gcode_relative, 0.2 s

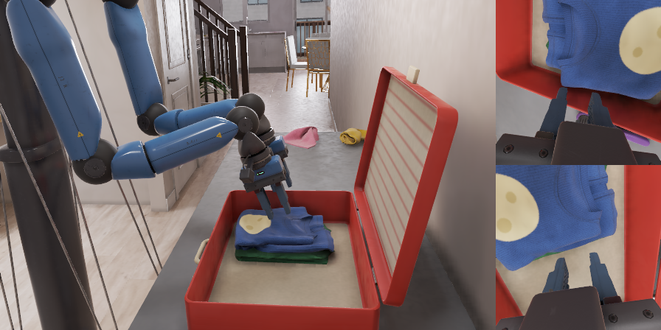R 517 -84 134, 34 0 -94, 94 1 34, 32. L 517 84 133, 34 0 -94, -94 1 -34, 32. Base. Camera 575 -1036 574, -12 94 -32, 99 11 -4

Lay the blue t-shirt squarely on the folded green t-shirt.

T1 G91 G1 X0.0 Y-0.1 Z-10.9
T2 G91 G1 X-0.1 Y0.4 Z-10.8
